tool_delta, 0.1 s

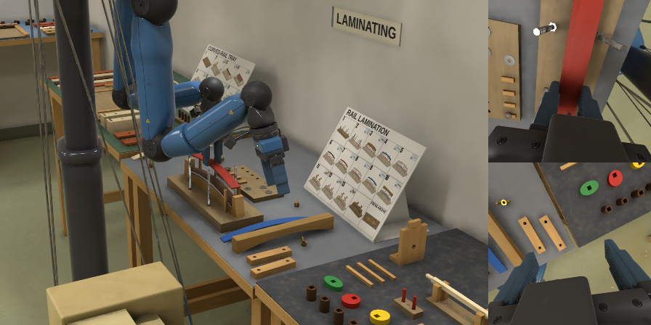R 86 682 1618, 24 96 -12, 22 -17 -96, 94. L -92 790 2061, 0 100 0, -88 0 -47, 29. Base. Camera 935, 0 36 93, 100 -1 0

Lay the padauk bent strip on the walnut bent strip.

R500500500 L500500505500500500471 B500500500
